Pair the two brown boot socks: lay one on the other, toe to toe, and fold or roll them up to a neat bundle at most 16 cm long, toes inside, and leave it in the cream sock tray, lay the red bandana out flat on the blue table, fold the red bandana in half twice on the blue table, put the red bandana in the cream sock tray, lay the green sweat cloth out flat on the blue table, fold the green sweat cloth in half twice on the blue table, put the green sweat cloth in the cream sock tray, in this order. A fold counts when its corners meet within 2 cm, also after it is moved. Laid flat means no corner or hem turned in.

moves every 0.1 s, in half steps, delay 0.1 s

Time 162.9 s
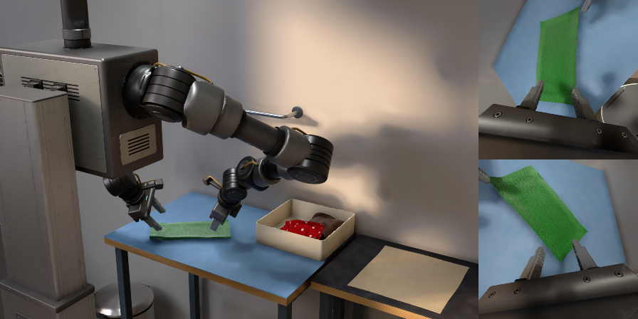C519 R480694672475578557546458578054e540616590 L438694674547578541486553416054e367633711

R478490505482524510500 L525488522494542507500e531398559
R478492505482524510500 L523492523493540509500e518412549
R474492506482526510500 L522492526493540509500e511422537
R474498505484528509500 L520498522495540513500
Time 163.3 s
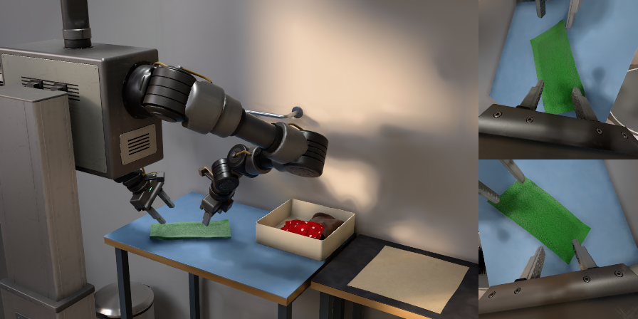C519 R476691673479584551562471573054e538615598 L443691679554581522459548423054e374612723

R476500506484530509500 L523502523495540515500
R478506505486530508500 L522508521495538519500
R478510505488532507500e472506542 L522510521496538521500
R477514503487532505500 L523512519497536523500
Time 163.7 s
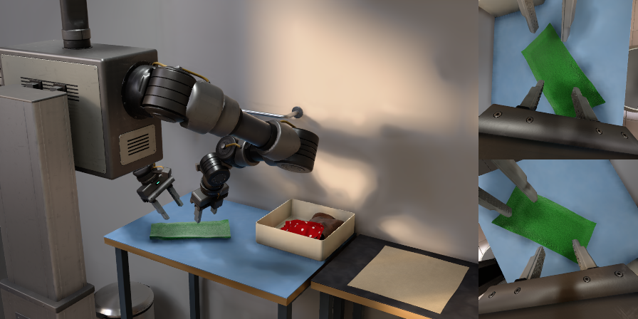C519 R471691674484588545578483561054e534616606 L447691684548588505434540436054e377601727

R480514504487532505500 L520516517497534523500
R478516505487532505500 L520516517497534523500
R477518503489532505500 L519516518497536525500
R478516505489532505500 L521516519497536525500e572474474
